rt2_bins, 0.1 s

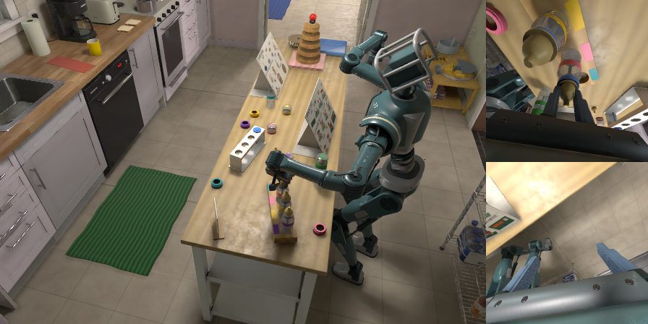R 304 -485 254, 0 0 -100, 0 -100 0, 110. L 322 494 160, -1 -44 -90, 100 -1 0, 25. Base. Camera -170 1525 1297, 42 -61 -67, -83 -56 0

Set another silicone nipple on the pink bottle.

0 128 128 128 128 128 128 0 128 128 128 128 128 128 156 128 128 128
